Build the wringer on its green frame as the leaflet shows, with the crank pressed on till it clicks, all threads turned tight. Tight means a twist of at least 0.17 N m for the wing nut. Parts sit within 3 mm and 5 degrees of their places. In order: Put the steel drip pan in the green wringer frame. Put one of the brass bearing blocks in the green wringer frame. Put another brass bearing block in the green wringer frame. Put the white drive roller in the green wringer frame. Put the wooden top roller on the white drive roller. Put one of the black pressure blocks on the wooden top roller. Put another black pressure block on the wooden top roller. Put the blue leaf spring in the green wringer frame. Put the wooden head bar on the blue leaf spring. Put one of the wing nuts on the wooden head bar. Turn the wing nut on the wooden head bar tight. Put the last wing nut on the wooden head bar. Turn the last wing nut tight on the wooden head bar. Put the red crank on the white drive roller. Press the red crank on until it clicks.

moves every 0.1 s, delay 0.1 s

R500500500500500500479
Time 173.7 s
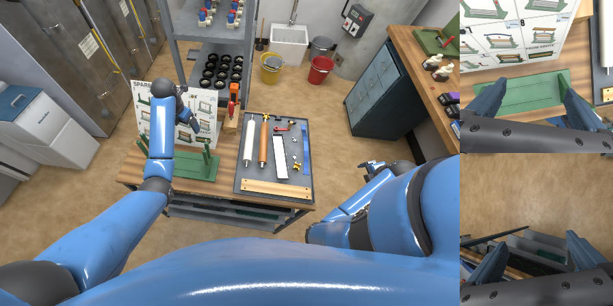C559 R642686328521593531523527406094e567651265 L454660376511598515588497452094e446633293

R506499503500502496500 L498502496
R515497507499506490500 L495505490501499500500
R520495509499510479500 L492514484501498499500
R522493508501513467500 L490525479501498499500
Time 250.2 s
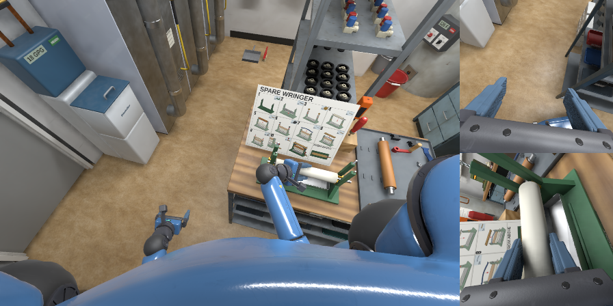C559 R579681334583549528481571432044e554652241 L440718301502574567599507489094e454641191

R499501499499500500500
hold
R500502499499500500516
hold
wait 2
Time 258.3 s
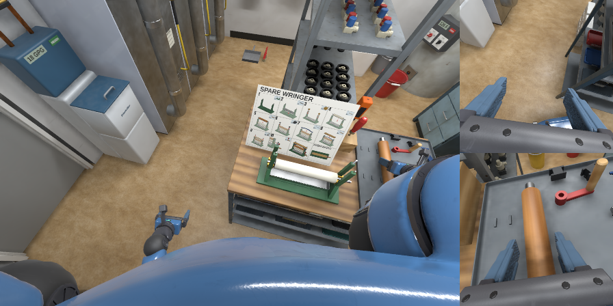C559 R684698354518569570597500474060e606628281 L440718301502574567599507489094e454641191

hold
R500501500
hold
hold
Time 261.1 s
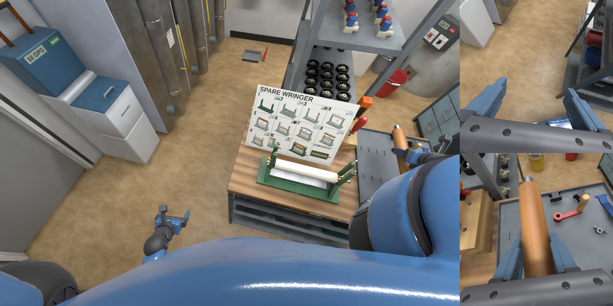C559 R684675354519570569596500474044e601633278 L440718301502574567599507489094e454641191

hold
hold
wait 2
B499498501
B497494502
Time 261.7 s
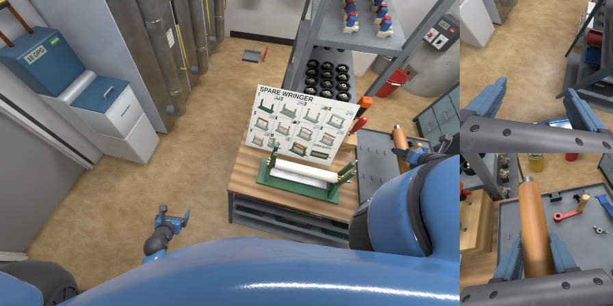C559 R684675354519570569596500474044e601633278 L440718301502574567599507489094e454641191

B494491502
B492488503
B491486504
B490483505
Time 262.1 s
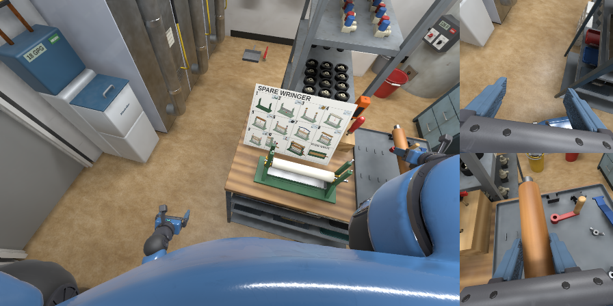C559 R684675354519570569596500474044e601633278 L440718301502574567599507489094e453641191

B488480505
B487477506
B486475507
B484473508
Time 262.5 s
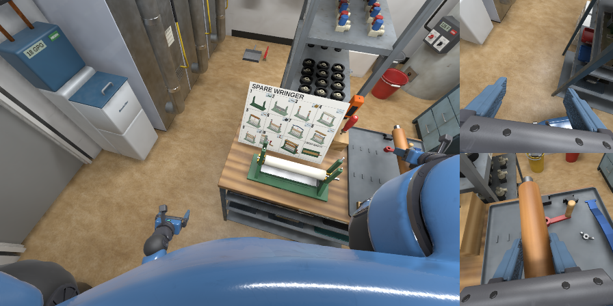C559 R684675354519570569596500474044e600633278 L440718301502574567599507489094e453641191

B482471508
B481469508
B480467509
B480466509
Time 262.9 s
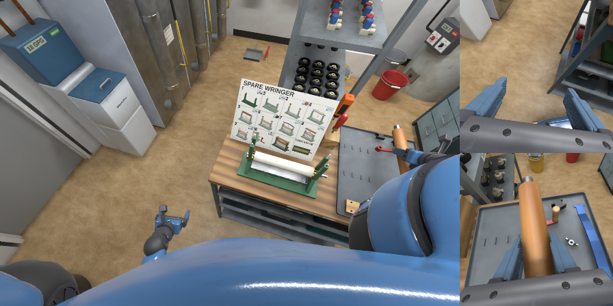C559 R684675354519570569596500474044e601633278 L440718301502574567599507489094e454641191

B479464510
B478463510
B477462511
B477461510
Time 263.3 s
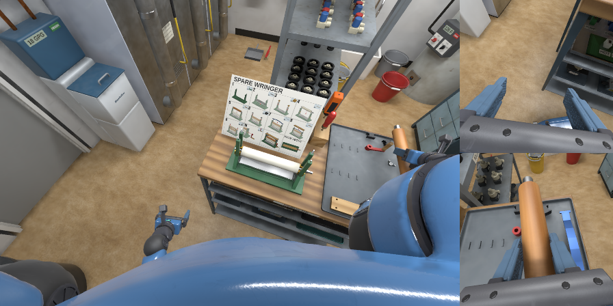C559 R684675354519570569596500474044e601633278 L440718301502574567599507489094e454641191

B477461510
B477461511
B477461511
B477461511
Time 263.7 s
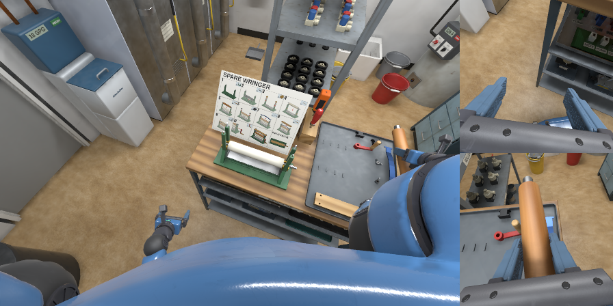C559 R684675354519570569596500474044e601633278 L440718301502574567599507489094e454641191

B477461511
B477462510
B478462510
B479464510
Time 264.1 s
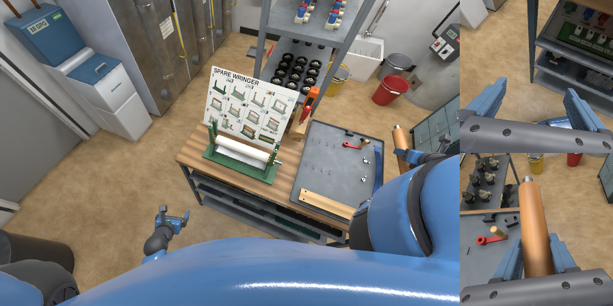C559 R684675354519570569596500474044e601633278 L439717301502574567599507489094e454641191

B479465510
B480467509
B481468508
B482471508
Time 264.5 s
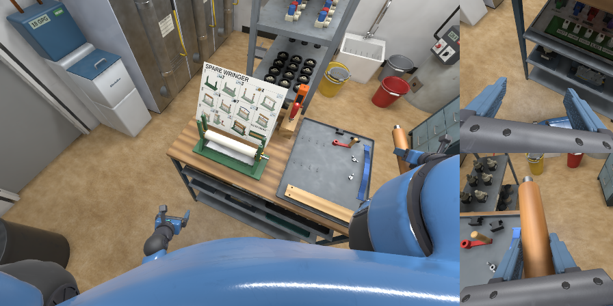C559 R684675354519570569596500474044e599633279 L439718301502574567599507489094e452641192

B483473508
B485475507
B487477506
B488480505
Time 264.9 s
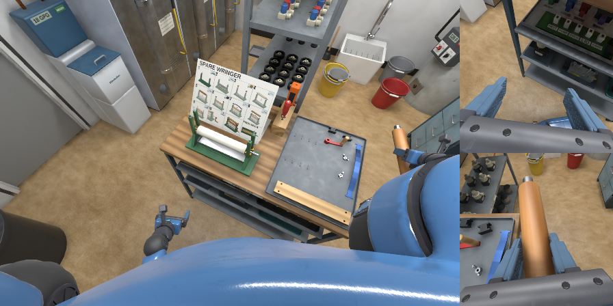C559 R684675354519570569596500474044e601633278 L439717302502574567599507489094e453641191

B489482505
B491485504
B493488504
B494491503
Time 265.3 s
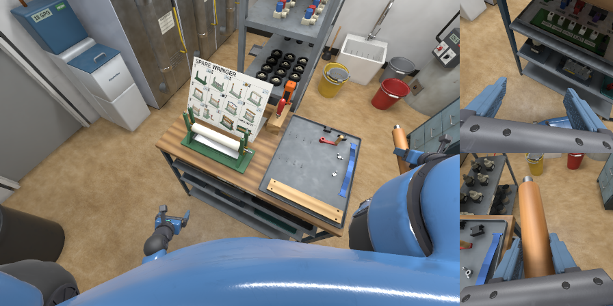C559 R684675354519570569596500474044e600633278 L439717301502574567599508489094e453641191

B496494502
B498497500
hold
hold
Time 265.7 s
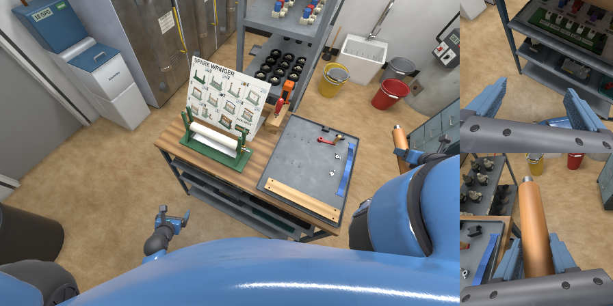C559 R684675354519570569596500474044e601633278 L439717301502574567599507489094e453641191

hold
hold
hold
R489496501
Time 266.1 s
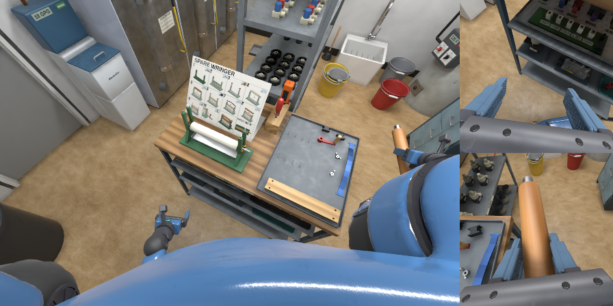C559 R684675354519570569596500474044e601633278 L440718301502574567599507489094e454641191

R475493503
R462491505500499500500
R454489506500497500500
R449488507501495500500
